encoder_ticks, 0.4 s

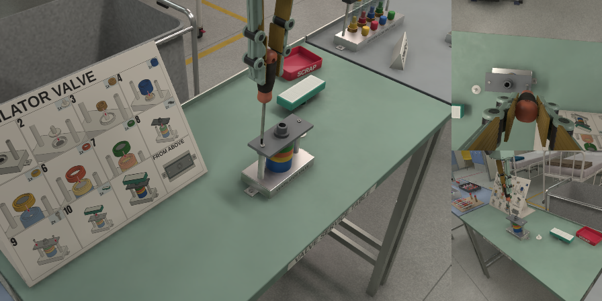R joints -31 45 65 0 70 -145, 844 492 294, 0 0 -100, 7 100 0, 31. Torso joints 156. Camera 379 1066 736, 53 -54 -66, -71 -70 0
1694,2562,2787,2050,2842,399,31,156

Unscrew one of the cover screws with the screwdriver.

1693,2562,2786,2049,2843,847,0,156
